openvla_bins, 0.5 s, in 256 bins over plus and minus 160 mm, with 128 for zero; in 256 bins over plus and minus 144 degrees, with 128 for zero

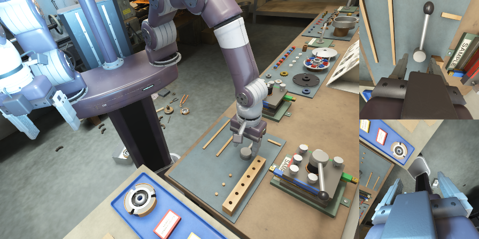R -299 19 478, 17 73 67, -98 20 2, 94. L 222 91 675, 16 72 67, 73 37 -58, 56. Base. Camera 613, -16 -73 -67

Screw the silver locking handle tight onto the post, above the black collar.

128 128 128 128 128 128 255 133 144 142 128 127 127 141 128 128 128
